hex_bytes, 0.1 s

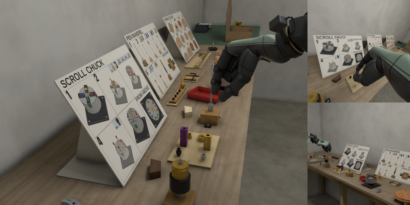R 147 236 635, -48 88 0, -34 -18 92, 4, tips 20 39 148, 22 70 149, 8 52 89, -14 48 79. Base. Camera 468, -1 38 92, 100 2 0

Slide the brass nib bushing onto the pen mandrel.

7678B28707AF82F8D3EEB800800800800800800800800800800800800800800800
